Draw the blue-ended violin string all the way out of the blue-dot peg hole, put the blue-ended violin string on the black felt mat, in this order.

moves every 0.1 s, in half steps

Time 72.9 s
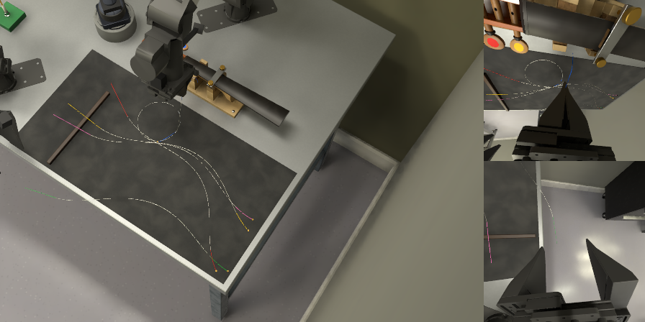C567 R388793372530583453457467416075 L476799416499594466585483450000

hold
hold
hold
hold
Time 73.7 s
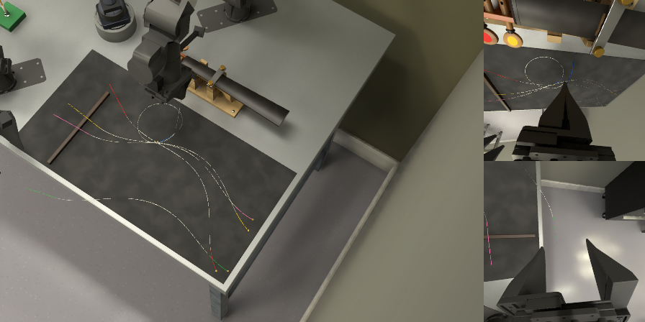C567 R388793372530583453457467416075 L476798413500594466580480444000

L523506438493556474500
L524508434493558474500
L522508434492558473500
L521510431492560471500
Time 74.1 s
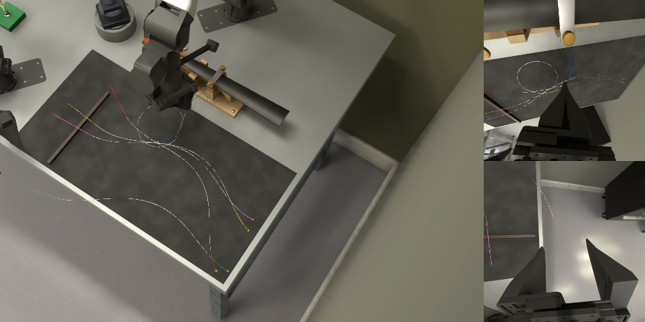C567 R388793372530583453457467416075 L479801407503594466562472427000

L521510431492560471500
L521512431492560471500
L523516432494560472500
L524518434495560470500
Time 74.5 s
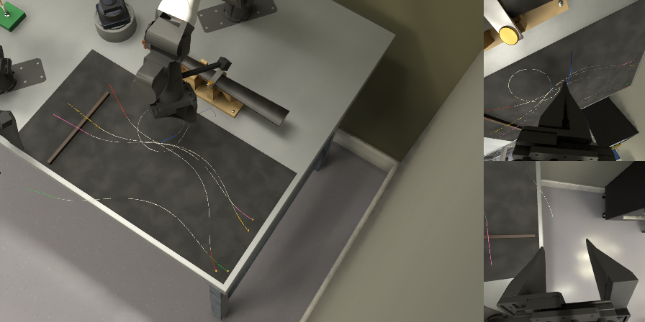C567 R388793372530583453457467416075 L482803400504593464538465414000

L523524438495560470500
L521530444496560468500
L523536449498560467500
L525540454500558468500
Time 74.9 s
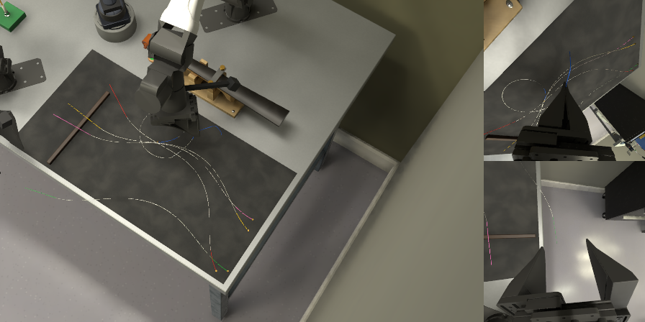C567 R388793372530583453457467416075 L484804393505592461514460409000

L527540455499550470500
L524538456500542474500
L519530464
L512522475499520487500
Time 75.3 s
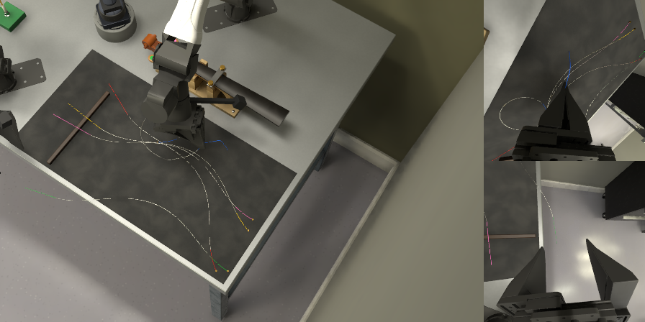C567 R388793372530583453457467416075 L487809387508591460487461409000

hold
hold
hold
L509514499
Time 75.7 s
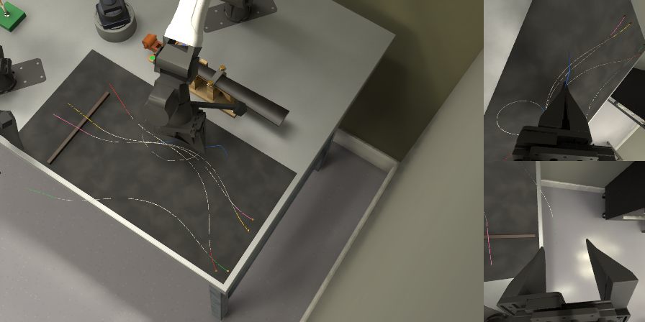C567 R388793372530583453457467416075 L487809385507590458482460410000

L508512501
L506498502503502499500
L501478503503504503500
L494456504505506509500
L485430505507508516500
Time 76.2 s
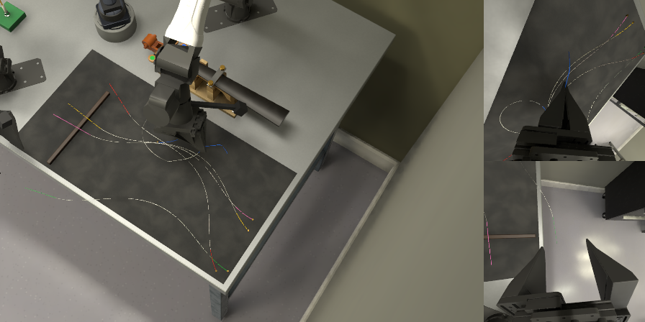C567 R388793372530583453457467416075 L487809386507592460481462409000

L473402502504510521500
L465384501502510527500
L463380507502512527500
L464388516507512526500
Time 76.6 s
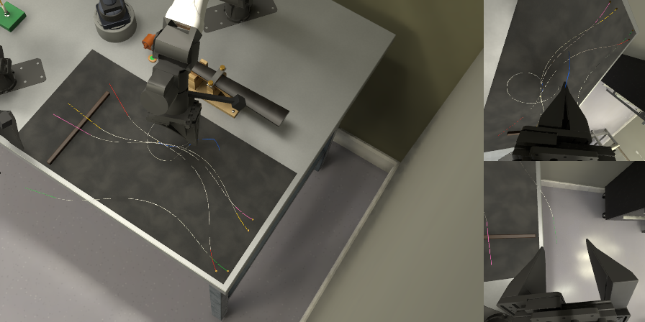C567 R388793372530583453457467416075 L483794384495591459482459411000

L468396521509514525500
L471402525512514524500
L472406526513512522500
L475410524511512522500
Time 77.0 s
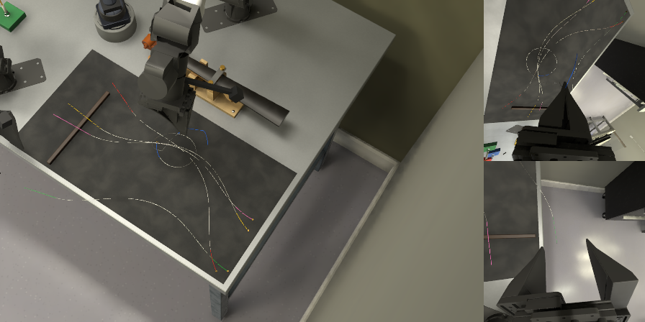C567 R388793372530583453457467416075 L478780384483591462482459411000

L478424523510510519500
L482446523511510515500
L489470522
L493486519
